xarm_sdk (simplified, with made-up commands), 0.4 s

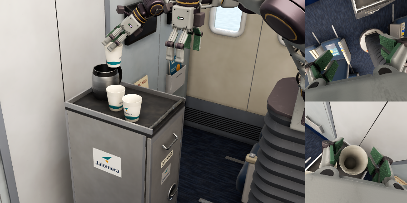R 839 59 1257, 67 28 -69, 38 -92 0, 73. L 435 263 1347, 0 0 -100, 0 -100 0, 112. Camera 49 1181 1710, 41 -78 -47, -88 -48 3
right.set_servo_cartesian([838.6, 59.1, 1257.3, -179.9, -46.5, 22.5])
right.set_gripper_position(555)
left.set_servo_cartesian([434.9, 263.2, 1347.0, 180.0, 0.1, 0.1])
left.set_gripper_position(850)

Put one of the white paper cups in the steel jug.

right.set_servo_cartesian([877.3, 63.3, 1252.6, -180.1, -47.0, 22.5])
right.set_gripper_position(553)
left.set_servo_cartesian([434.8, 263.2, 1347.1, 180.0, 0.0, 0.1])
